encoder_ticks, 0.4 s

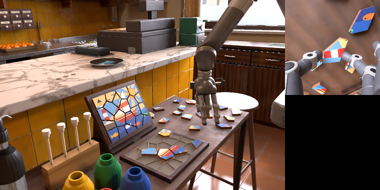R joints 23 26 33 128 -37 37 -116, 469 53 55, 0 0 -100, -75 66 0, 44, tips 0 -35 175, 30 97 175, 0 32 178, -30 103 173. Torso joints 708. Base. Camera -15 1039 517, 62 -71 -33, -76 -65 -3
2305,2348,2428,3507,1628,2471,724,44,0,-35,175,30,97,175,0,32,178,-30,103,173,708,0,0,2048

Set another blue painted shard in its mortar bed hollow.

2200,2359,2460,3468,1609,2517,763,29,0,-30,174,30,95,176,0,23,176,-30,102,173,708,0,0,2048
